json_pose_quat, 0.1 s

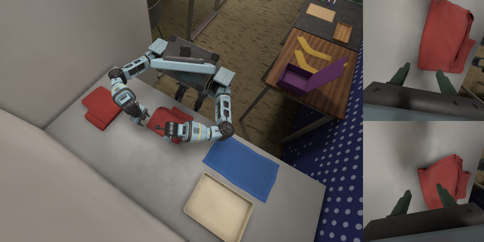R 524 -70 920, -18 17 -97, -98 -1 18, 64. L 524 134 928, -16 -13 -98, -99 0 16, 67. Base. Camera 819 342 1907, -38 -19 -90, -51 86 4
{"right": {"position": [0.524, -0.070, 0.920], "rotation": [0.003, 0.701, -0.703, -0.123], "gripper": 0.064}, "left": {"position": [0.524, 0.134, 0.928], "rotation": [0.105, 0.706, -0.700, -0.012], "gripper": 0.067}, "base": [0.000, 0.000, 0.000]}

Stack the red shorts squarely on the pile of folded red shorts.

{"right": {"position": [0.521, -0.068, 0.912], "rotation": [0.007, 0.700, -0.702, -0.128], "gripper": 0.066}, "left": {"position": [0.522, 0.136, 0.920], "rotation": [0.110, 0.706, -0.700, -0.016], "gripper": 0.068}}
